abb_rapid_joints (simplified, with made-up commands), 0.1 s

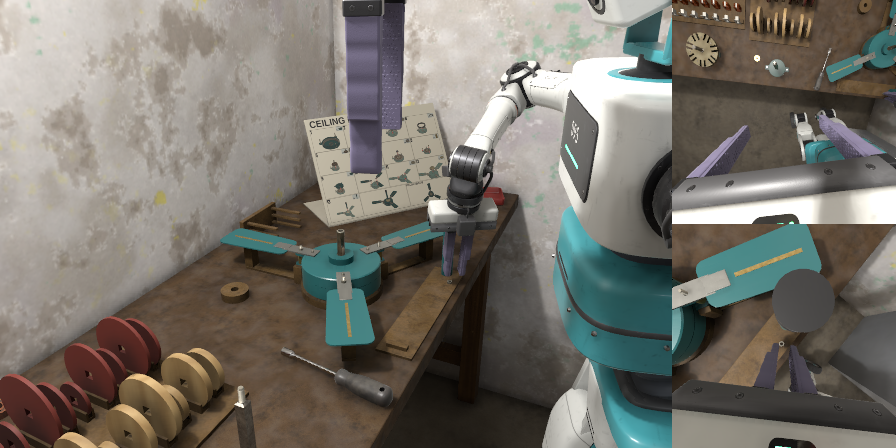R joints 83 71 -112 138 -121 84 -33, 288 -320 50, 6 -21 -98, -96 -27 0, 20. L joints -18 140 53 91 -40 106 -139, 362 252 493, 0 0 -100, 0 -100 0, 128. Torso joints 376. Base. Camera 289 736 626, 21 -89 -41, -97 -22 -3
T_ROB_R: MoveAbsJ [82.6,71.4,-112.2,138.5,-121.2,83.5,-32.8], v10, fine, tool0;
T_ROB_R: g_MoveTo 19.6;
T_ROB_L: MoveAbsJ [-18.4,140.2,53.2,91.1,-40.0,106.5,-139.1], v10, fine, tool0;
T_ROB_L: g_MoveTo 128.0;
Set_torso [375.7];
Set_base [0.0,0.0,0.0];

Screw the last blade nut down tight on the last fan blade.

T_ROB_R: MoveAbsJ [82.3,71.5,-112.4,138.0,-121.6,83.1,-33.2], v20, fine, tool0;
Set_base [-0.1,0.0,0.0];
